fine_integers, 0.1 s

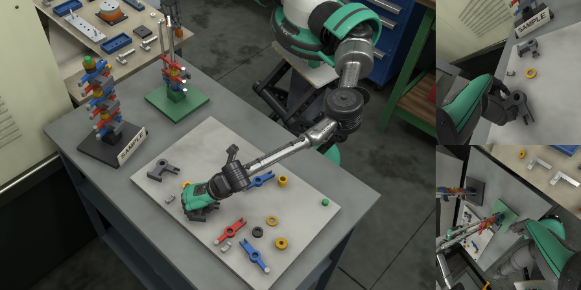R 404 -235 247, -2 99 -17, 40 -15 -90, 96, tips 15 -12 123, 21 106 124, 4 106 125, -13 107 122, -28 104 102. L 661 358 41, -1 0 -100, -79 61 1, 22, tips 15 -21 124, 15 -72 125, 6 -43 74, -10 -40 66, -21 -39 59. Base. Camera 918 925 1079, -31 -55 -77, -86 50 -1
40369,-23549,24685,-17074,-3735,-2877,9600,1504,-1198,12309,2109,10566,12424,396,10621,12529,-1253,10672,12161,-2816,10439,10221,66121,35753,4149,13909,-28112,-52,2242,1508,-2051,12432,1541,-7244,12513,622,-4343,7429,-992,-3999,6617,-2114,-3889,5931,0,0,0

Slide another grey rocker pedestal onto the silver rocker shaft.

40367,-23555,24702,-17070,-3739,-2881,9600,1493,-1193,12310,2112,10562,12425,393,10616,12531,-1256,10666,12164,-2816,10434,10224,66142,35751,3808,13974,-28075,-47,2346,1512,-1979,12431,1536,-7321,12508,634,-4349,7455,-998,-4006,6663,-2095,-3955,5850,11,2,-4
